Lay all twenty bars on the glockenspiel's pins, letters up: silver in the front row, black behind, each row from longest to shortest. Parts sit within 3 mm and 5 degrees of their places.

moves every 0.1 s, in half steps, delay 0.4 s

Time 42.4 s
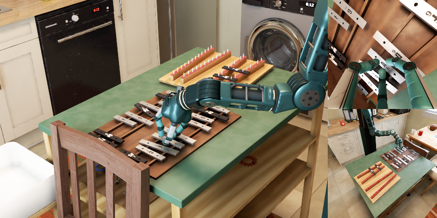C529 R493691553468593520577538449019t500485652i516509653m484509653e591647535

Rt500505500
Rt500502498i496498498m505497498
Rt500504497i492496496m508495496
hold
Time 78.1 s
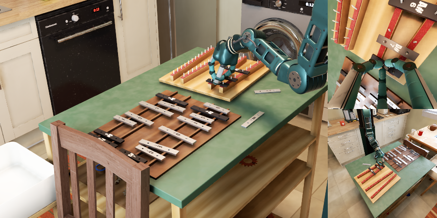C529 R540684640473593526568537437016t500487651i515508651m484509651e597646555

Rt500500499
R500498500501500501500t500501500
R501486499506498505500m501500500
R503472497511494512500i499500500
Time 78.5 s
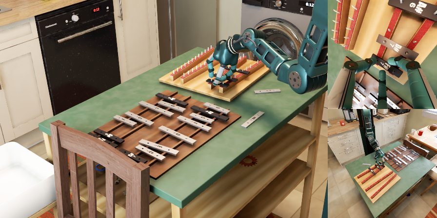C529 R540684640473593526568537437032t500475653i521512652m479512653e597646555

R501458496518490522500
R497450494526488528500
R489446488533492532500
R481444480539496535500
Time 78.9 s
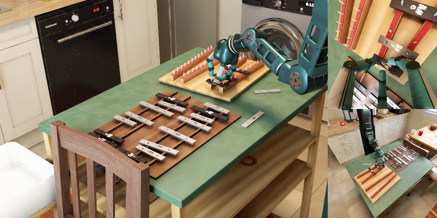C529 R540682640470591528568541439031t500476652i521512652m479512652e598646554

R472448475536504535500
R467454473531510531500
R466464475522512523500
R468474476515512516500
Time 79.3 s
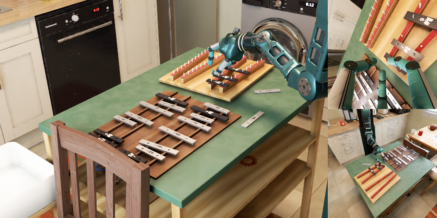C529 R538671638450575543560566454030t500476652i520512652m480512652e602648547

R471482479509514511500
R476488481506514505500
R477488484503514503500
R475488483501514501500
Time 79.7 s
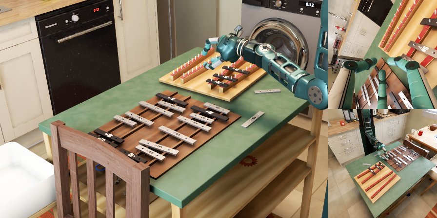C529 R531661633441554560542584466030t500476652i520512652m480512652e606649536

R472488480499516499500
R469490478494516495500
R459496468485514489500
R447496460475512486500
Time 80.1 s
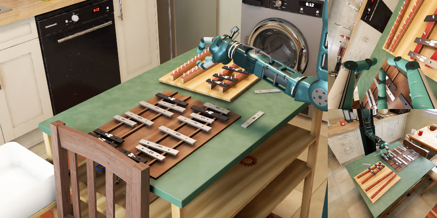C529 R526658629446549568535587465030t500476652i520512652m480512652e608649535

R432496450463504478500
R425496443457494470500
R426496444460484469500
R437500454466478475500
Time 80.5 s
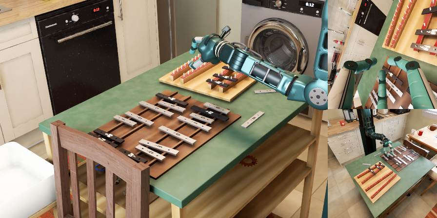C529 R520657625455554571534584457030t500476652i520512652m480512652e605649537

R456506468472480480500
R472510480479484484500
R488510489488490492500
R497504497
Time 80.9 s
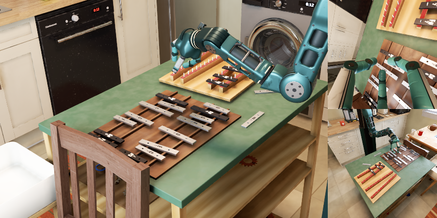C529 R503657611467581548552558438030t500477652i520512652m480512652e588646545

hold
R501498501500500500500
hold
hold
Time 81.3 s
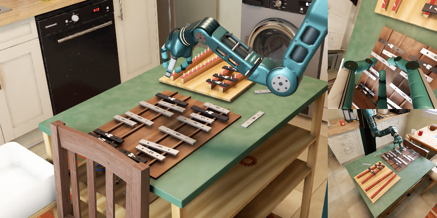C529 R498659607471589535563545437030t500477652i520512652m480512652e580643549

hold
R500500500
R500504500
R500516500e500514500
R500530500e500532500
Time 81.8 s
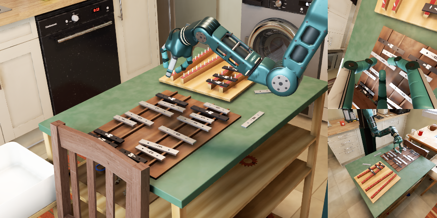C529 R498659607471589534564545437030t500477652i520512652m480512652e580643549

R500542500e500542500
R500552500e501544499
R500552500e503544497
R500546500e501542499
R500540500e500540500
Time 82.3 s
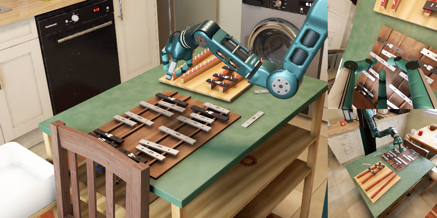C529 R498661607471589534564545437030t500477652i520512652m480512652e580646549

R500538500e500540500
R500538500e500540500
R500538500e500540500
R500538500e500540500
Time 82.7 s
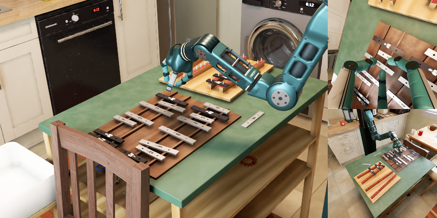C529 R498673607471589534564545437030t500477652i520512652m480512652e580656549

R500532500e496540502
R500518500e494530503
hold
hold
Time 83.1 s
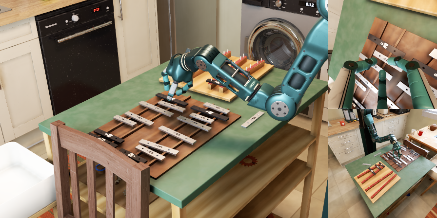C529 R498682607471589534564545437030t500477652i520512652m480512652e580664549

hold
hold
hold
R501514501494502503500
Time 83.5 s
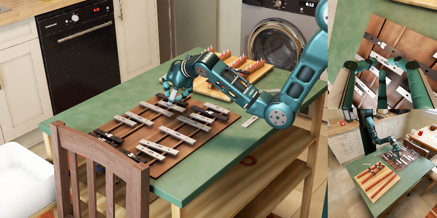C529 R498686607471589534564545437030t500477652i520512652m480512652e580671549

R503526503492502506500
R503526503495502506500
R501520499
R501512499
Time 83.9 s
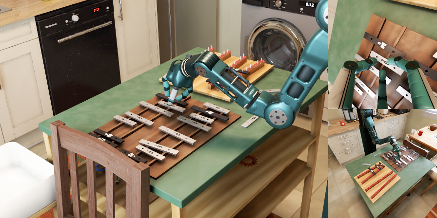C529 R498686607471589534563545437030t500477652i520512652m480512652e580670549

hold
hold
hold
Rt500505500i496498500m504498500
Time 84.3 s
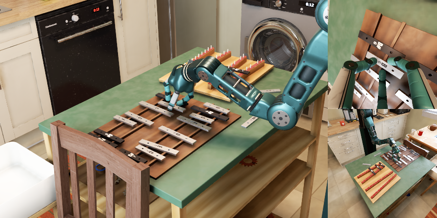C529 R499691607468590531561545435030t500477652i520512652m480512652e582671549

hold
Ri496498500m504497500
Rt500505500i496497500m505497500
Ri499500500m501500500
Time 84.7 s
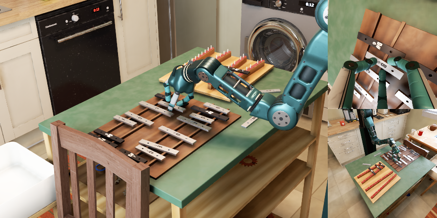C529 R499691607468590531561545435030t500477652i520511652m480512652e582671549

Rt500505500
Rt500505500i500500499
Rt500505500m500500499
Rt500505500
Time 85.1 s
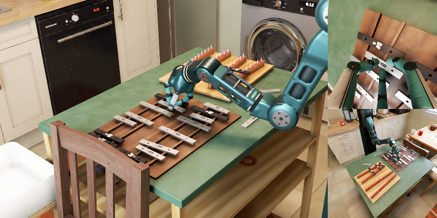C529 R499691607468590531561545435020t500483652i517510653m484510653e582671549

Rt500505500
Rt500505500
Rt500503500
Rt500504498i493496497m507496497
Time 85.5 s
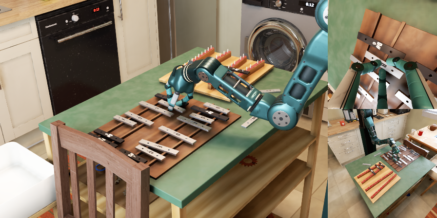C529 R499691607468590531561545435017t500489652i517510653m483510653e582671549

Rt500509494i484491492m516491492
Rt500515489i477486485m523486485
Rt500514491i478487486m522487486
Ri477487485m523487485
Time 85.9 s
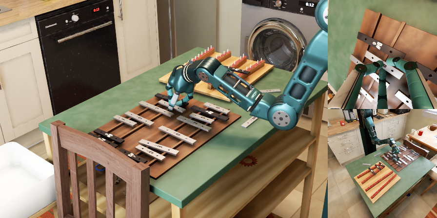C529 R499691607468590531561545435014t500494652i517510653m483510652e582671549

Rt500503499
hold
hold
Rt500499500
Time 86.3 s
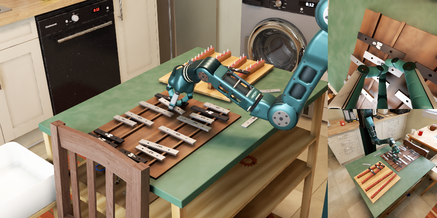C529 R499691607468589531561545435011t500509642i514508651m486508651e582671549

hold
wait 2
R499486501503502503500
R496468504510506507500
R499446513516512512500m524486484
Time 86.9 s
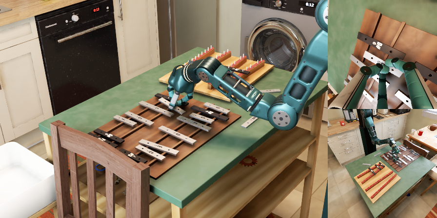C529 R499691607468590531561545435012t500510642i514508651m486508651e582671549

R507434525521518519500
R521434548530524527500
R532440575538528532500
R539456591544520532500
